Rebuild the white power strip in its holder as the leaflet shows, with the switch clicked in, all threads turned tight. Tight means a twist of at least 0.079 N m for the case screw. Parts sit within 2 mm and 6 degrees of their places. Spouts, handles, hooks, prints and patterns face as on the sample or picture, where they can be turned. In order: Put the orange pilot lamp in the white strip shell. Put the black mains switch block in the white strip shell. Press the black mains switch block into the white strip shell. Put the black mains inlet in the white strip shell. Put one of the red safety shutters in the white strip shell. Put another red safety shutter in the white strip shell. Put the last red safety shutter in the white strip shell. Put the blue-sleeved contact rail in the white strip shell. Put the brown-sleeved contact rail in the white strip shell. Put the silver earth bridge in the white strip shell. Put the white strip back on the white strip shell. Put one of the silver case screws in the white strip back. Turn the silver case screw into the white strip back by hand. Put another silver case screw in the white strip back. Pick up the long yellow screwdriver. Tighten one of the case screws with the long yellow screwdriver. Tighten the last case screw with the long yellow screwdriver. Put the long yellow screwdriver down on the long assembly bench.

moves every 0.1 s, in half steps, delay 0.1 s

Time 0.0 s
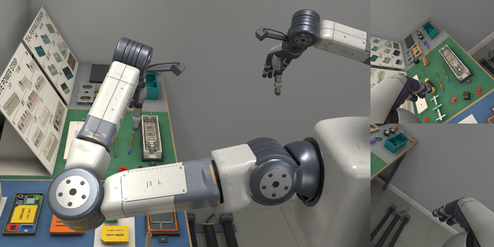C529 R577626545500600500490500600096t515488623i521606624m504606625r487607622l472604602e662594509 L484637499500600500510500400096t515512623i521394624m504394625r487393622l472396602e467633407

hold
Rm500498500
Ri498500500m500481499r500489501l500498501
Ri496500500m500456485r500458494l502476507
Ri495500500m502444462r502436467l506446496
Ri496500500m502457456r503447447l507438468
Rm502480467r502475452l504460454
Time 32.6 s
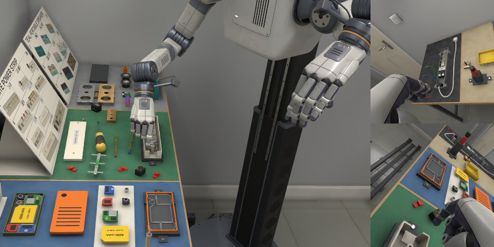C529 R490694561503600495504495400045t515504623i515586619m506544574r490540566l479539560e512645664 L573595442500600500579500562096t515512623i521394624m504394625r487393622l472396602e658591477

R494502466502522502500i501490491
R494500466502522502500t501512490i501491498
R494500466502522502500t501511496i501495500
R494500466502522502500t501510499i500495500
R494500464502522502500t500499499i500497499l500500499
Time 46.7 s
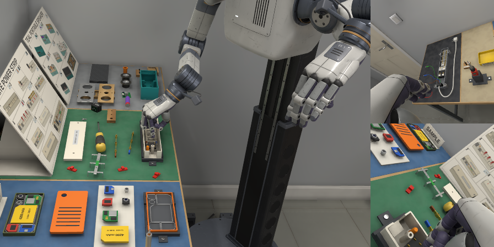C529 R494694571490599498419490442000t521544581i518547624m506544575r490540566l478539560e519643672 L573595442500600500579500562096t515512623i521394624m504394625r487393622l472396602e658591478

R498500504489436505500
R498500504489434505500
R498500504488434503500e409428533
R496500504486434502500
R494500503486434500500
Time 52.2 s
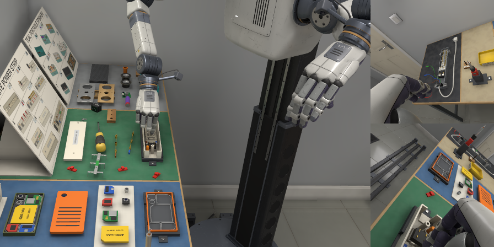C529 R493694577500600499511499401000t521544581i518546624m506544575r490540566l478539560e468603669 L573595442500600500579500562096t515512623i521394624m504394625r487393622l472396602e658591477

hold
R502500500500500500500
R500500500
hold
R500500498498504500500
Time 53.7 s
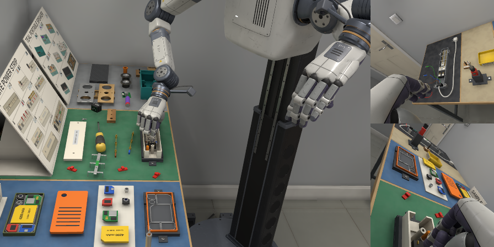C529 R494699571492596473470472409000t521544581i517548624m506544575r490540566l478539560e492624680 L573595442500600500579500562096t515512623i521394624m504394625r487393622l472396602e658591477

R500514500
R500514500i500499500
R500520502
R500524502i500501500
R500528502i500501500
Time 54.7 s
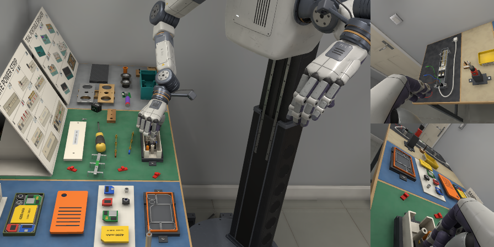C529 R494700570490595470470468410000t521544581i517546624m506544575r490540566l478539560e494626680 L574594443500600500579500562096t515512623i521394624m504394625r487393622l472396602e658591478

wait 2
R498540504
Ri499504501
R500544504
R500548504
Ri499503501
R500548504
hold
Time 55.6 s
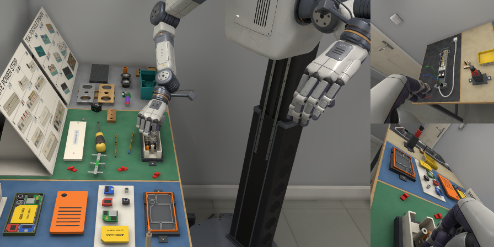C529 R494701570490595469470468410000t521544580i518546624m506544575r490540566l478539560e495626680 L574594443500600500579501562096t515512623i521394624m504394625r487393622l472396602e658591478

R500550504
hold
Ri499504501
hold
hold
R501552506i499507502
hold
R501554506i499508502
Ri499508502
Ri499506501
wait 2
R501542506i499507502
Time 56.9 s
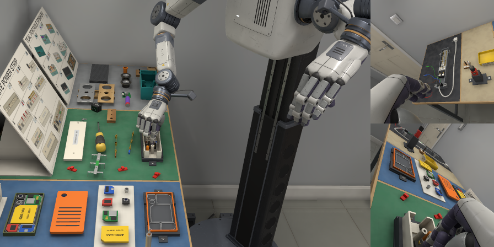C529 R493701570490595469470468410000t521544580i518545624m506544575r490540566l478539560e495626680 L574594443500600500579501562096t515512623i521394624m504394625r487393622l472396602e658591478

R501526506
R498498504512500497500i499508502
R498470502518500496500i499509502
R498458504529500491500i499509502
R505462507539500487500i499502501
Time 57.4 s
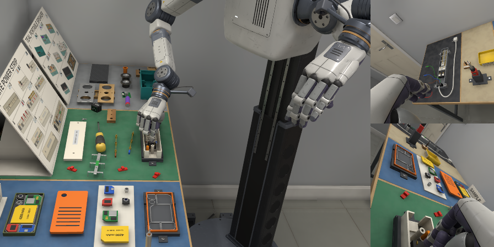C529 R493697571492597477469475408000t521544581i517550625m506544575r490540566l478539560e491624680 L573595442500600500579500562096t515512623i521394624m504394625r487393622l472396602e658591477

R507480511539500487500i500498499
R507494509529498491500i500496499
R503500506517498494500
Ri500498499
Ri500499500
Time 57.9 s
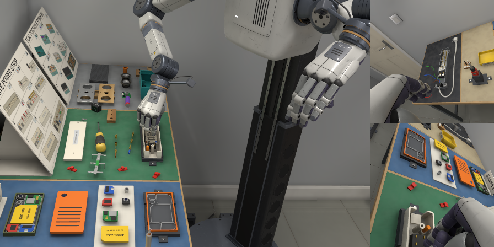C529 R495694574500600501468501405000t521544581i517548625m506544575r490540566l478539560e480618673 L573594442500600500579500562096t515512623i521394624m504394625r487393622l472396602e658591477

hold
Ri500499500
Ri500499500
hold
R498504498
Ri500501500
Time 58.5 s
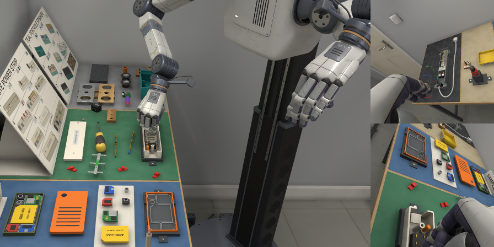C529 R495694574500600501468500405000t521544581i517547624m506544575r490540566l478539560e480618673 L573594442500600500579500562096t515512623i521394624m504394625r487393622l472396602e658591477

hold
hold
R500502498490504503500
R498506496481506506500i500502501
R497520494467512512500
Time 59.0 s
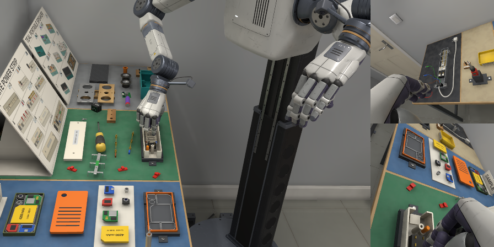C529 R494694573498600495466495406000t521544581i518546624m506544575r490540566l478539560e482619674 L573595442500600500579500562096t515512623i521394624m504394625r487393622l472396602e658591477

R497532492459514515500
R503534494467510512500e567540524
R504528496479506509500e546528513
R500518496
R500514500496502502500
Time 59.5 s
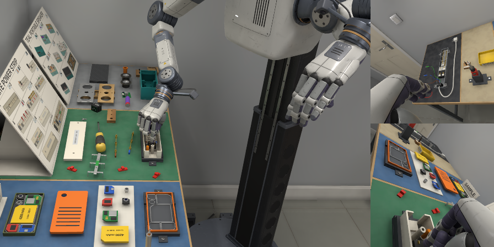C529 R494700571489596473461471412000t521544581i518547624m506544575r490540566l478539560e494626679 L573594442500600500579500562096t515512623i521394624m504394625r487393622l472396602e658591477

R500516502i499501500
R500520504
R500524504
R498528504
R498532504
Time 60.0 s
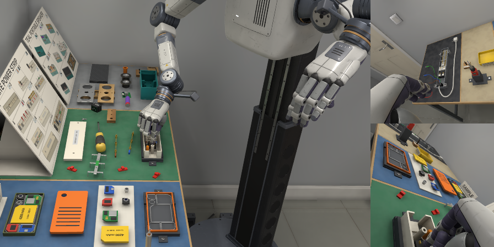C529 R494701571488595472462469413000t521544581i517547624m506544575r490540566l478539560e495627680 L573594442500600500579500562096t515512623i521394624m504394625r487393622l472396602e658591478

R499536506
R499538508
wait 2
R499540506
R499542506
R499546508
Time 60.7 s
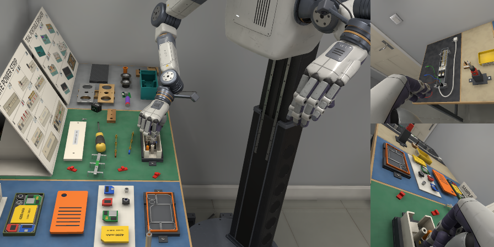C529 R494701570488595471462468413000t521544581i518546624m506544575r490540566l478539560e496627680 L574595443500600500579500562096t515512623i521394624m504394625r487393622l472396602e658591478

R499550508
R499552508
hold
hold
R499554510i499503501
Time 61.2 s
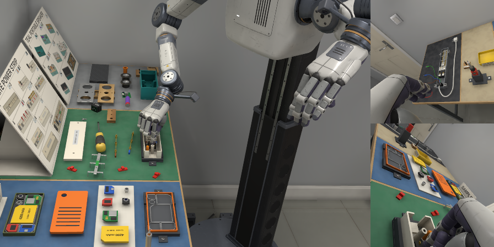C529 R494701570487594470462467414000t521544581i518546624m506544575r490540566l478539560e496628680 L574594443500600500579501562096t515512623i521394624m504394625r487393622l472396602e658591478

R499556510
hold
Ri499503501
R497556508i499503501
Ri499504501
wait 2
R497556510i499505501
Ri499505501
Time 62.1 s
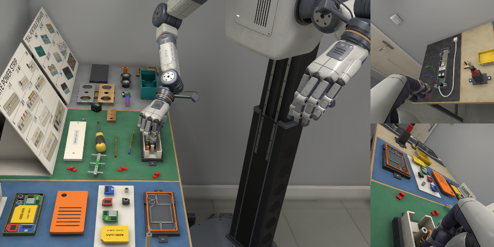C529 R494701571487594469462467414000t521544581i517547624m506544575r490540566l478539560e497627680 L574594443499600500579501562096t515512623i521394624m504394625r487393622l472396602e658591478

Ri499506501
Ri499506501
Ri499507501
Ri499507501
R495552509i499508501
R495542509
R495526509i499508501
R495498507514500496500
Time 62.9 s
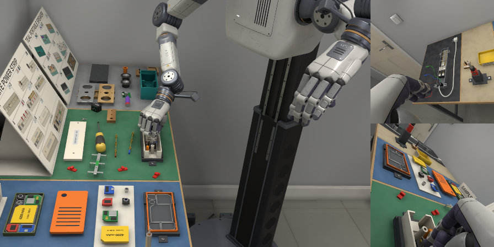C529 R495701572488595470462468413000t521544581i517551625m506544575r490540566l478539560e496627681 L574594443500600500579501562096t515512623i521394624m504394625r487393622l472396602e658591477

R493470507517502494500
R495460507529500489500
R503462508536500484500i500499500
R509480511538498483500i500497499
R509494509529500487500i500496499
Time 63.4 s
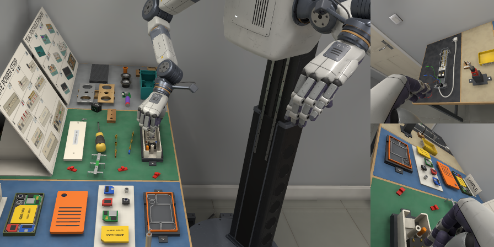C529 R494694574496599490460489409000t521544581i517551626m506544575r490540566l478539560e485620676 L573594442500600500579500562096t515512623i521394624m504394625r487393622l472396602e658590477

R503500506517500492500
R500502502
Ri500499500
hold
hold
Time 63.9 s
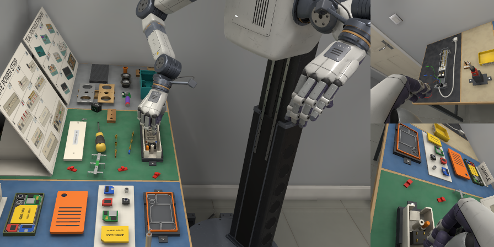C529 R495694576500600500460500409000t521544581i517548624m506544575r490540566l478539560e483620674 L573594442500600500579500562096t515512623i521394624m504394625r487393622l472396602e658591477

hold
R498502498500494500500
R496502496500486500500
R491500495500472500500
R487500493500458500500e462464488
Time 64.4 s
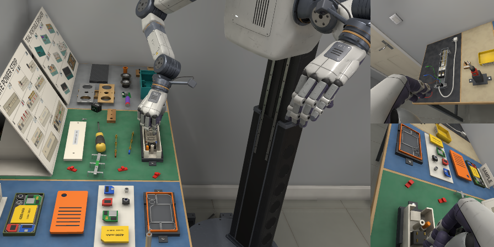C529 R495694575500600500465500406000t521544581i517547624m506544575r490540566l478539560e481618674 L573594442500600500579500562096t515512623i521394624m504394625r487393622l472396602e658591477

R485500492500444500500e449452478
R483502490500436500500
R482500488500434500500
R482500488500434498500
R484498488500440498500
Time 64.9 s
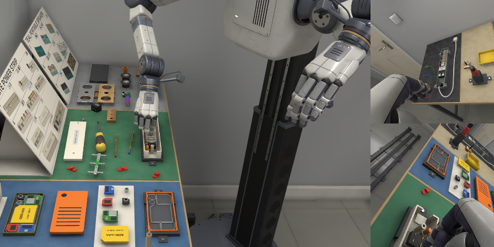C529 R492694573500600501507501400000t521544581i517547624m506544575r490540566l478539560e471609668 L573595442500600500579500562096t515512623i521394624m504394625r487393622l472396602e658591477

R485500490500446498500
R485500492500448500500
R485500492500450500500
R487500491500448500500
R487500491500444500500
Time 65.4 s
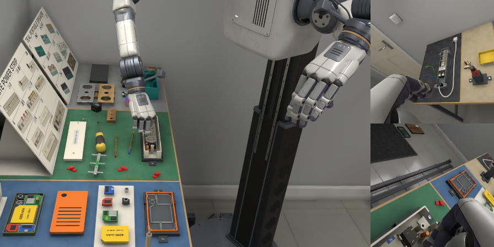C529 R487694571499600500551500414000t521544581i517547624m506544575r490540566l478539560e459596653 L573595442500600500579500562096t515512623i521394624m504394625r487393622l472396602e658591477

R487498489500438498500
R487498489500438498500
R487498489500442498500e495512454
R489500491500456500500
R493500493500470500500
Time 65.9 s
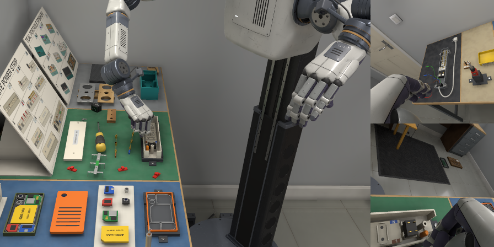C529 R484694568500600500587500451000t521544581i517547624m506544575r490540566l478539560e458599643 L573595442500600500579500562096t515512623i521394624m504394625r487393622l472396602e658591477

R498500498500484500500
hold
hold
hold
R500502500
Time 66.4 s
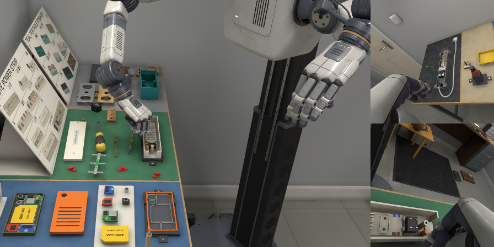C529 R483693568500600500591500460000t521544581i517547624m506544575r490540566l478539560e458599641 L573594442500600500579500562096t515512623i521394624m504394625r487393622l472396602e658591477

hold
hold
R500500502
hold
hold
hold
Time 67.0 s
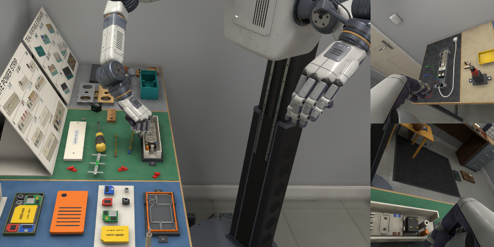C529 R483694568500600500591500460000t521544581i517547624m506544575r490540566l478539560e458599641 L573595442500600500579500562096t515512623i521394624m504394625r487393622l472396602e658591477

R502500502500506500500
R504500502500514498500
R506502503498528496500
R509500505495540493500
R511500509493554493500
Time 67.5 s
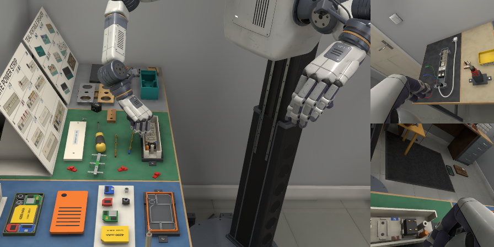C529 R484694568502600499586498449000t521544581i517547624m506544575r490540566l478539560e458600644 L573595442500600500579500562096t515512623i521394624m504394625r487393622l472396602e658591477

R513500509491562491500e513494557
R515500510491564491500
R515500508491564493500
R513502507491552495500
R508500503492540497500e490470503
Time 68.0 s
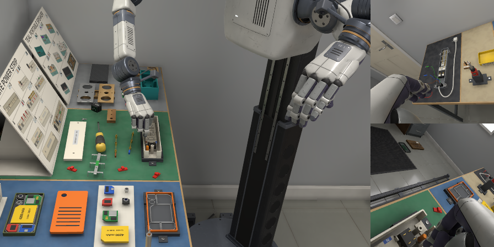C529 R488694570506599490550489414000t521544581i517547624m506544575r490540566l478539560e461598656 L573595442500600500579500562096t515512623i521394624m504394625r487393622l472396602e658591478

R510500501492530497500e476454465
R508498501494528497500e467442445
R508500503494536497500e476458452
R509502509492550499500e495492489
R513502511490562499500e515532522
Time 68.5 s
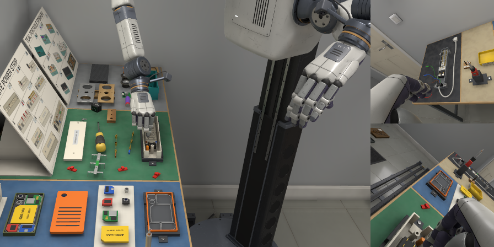C529 R490693570504598481517481403000t521544581i517547624m506544575r490540566l478539560e456589650 L573595442500600500579500562096t515512623i521394624m504394625r487393622l472396602e658591477

R516502512488566501500e528556549
R516502512490564501500e536568552
R515504510490558503500e539572542
R513514507492548503500e533564520
R508528501492534503500
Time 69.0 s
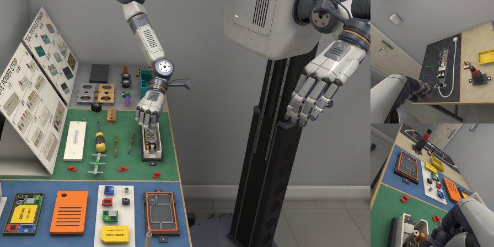C529 R493695573492596475470473408000t521544581i517547624m506544575r490540566l478539560e464604659 L573595442500600500579500562096t515512623i521394624m504394625r487393622l472396602e658591477

R504534500494522503500
R502532500
R502522500
R500516500
R500514502
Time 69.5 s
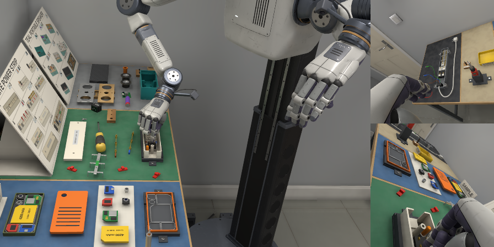C529 R494700573488595473461470413000t521544581i517546624m506544575r490540566l478539560e466610657 L573595442500600500579500562096t515512623i521394624m504394625r487393622l472396602e658591477

R500518502i500502501
R500522502
R498528502
R498532504
R498536504
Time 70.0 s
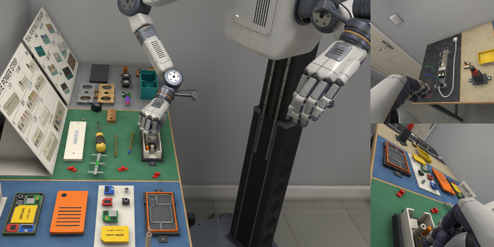C529 R494700573487595471462469413000t521544581i518547624m506544575r490540566l478539560e467610657 L573594443500600500579500562096t515512623i521394624m504394625r487393622l472396602e658591478

R500538504i499503501
R500540504
hold
hold
R498528504
R498514504508500497500i499503501
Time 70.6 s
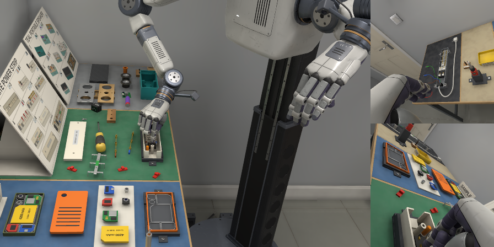C529 R494700573487595470462468414000t521544581i517547624m506544575r490540566l478539560e467611658 L574594443500600500579500562096t515512623i521394624m504394625r487393622l472396602e658591478

R498488502513500494500
R498466502521500491500
R498458500531498488500e467448480
R508470501534498484500i500499500e455438441
R518486496528498485500i500498499e444428386
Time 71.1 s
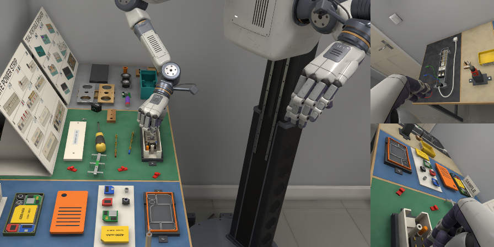C529 R494696574492598483460481410000t521544581i517550625m506544575r490540566l478539560e464605657 L572595442500600500579500562096t515512623i521394624m504394625r487393622l472396602e658591477

R504494500519500492500e447414355
R490500503e467434391
Ri500499500
R498500504502500500500i500498500
Ri500499500
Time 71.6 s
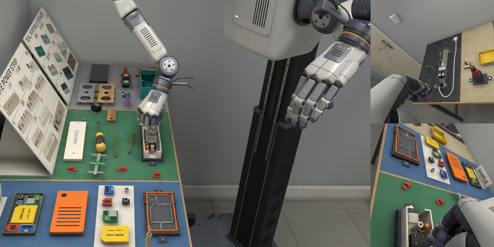C529 R494694575499600497460497409000t521544581i517548624m506544575r490540566l478539560e455591634 L573595442500600500579500562096t515512623i521394624m504394625r487393622l472396602e658591477

Ri500501500
hold
Ri500501500
hold
R500500498i500502501
